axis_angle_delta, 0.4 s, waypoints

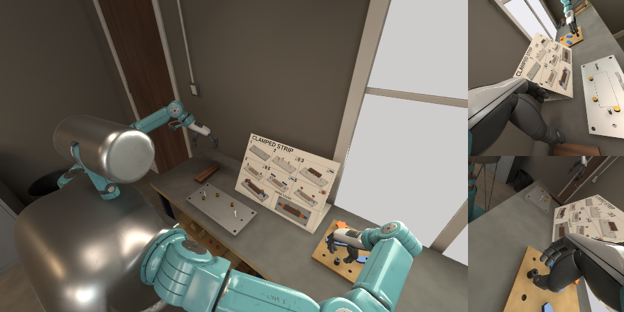R 473 -490 71, 0 0 -100, 37 93 0, 30, tips 15 24 124, 24 69 126, 6 70 126. L 570 169 232, 0 0 -100, -51 86 0, 76, tips 15 -2 125, 24 -92 125, 6 -92 125. Base. Camera -19 -474 760, 64 52 -56, 58 -81 -7

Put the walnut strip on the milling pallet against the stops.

right position: 0.0 0.0 0.0; thumb: 0.0 0.0 0.0; index: 0.0 0.0 0.0; middle: 0.0 0.0 0.0
left position: 4.0 6.2 -14.7; rotation: 0.01 0.00 -1.00 26.8; gripper: 7.6; thumb: 0.0 0.0 0.0; index: 0.0 0.0 0.0; middle: 0.1 0.0 0.0
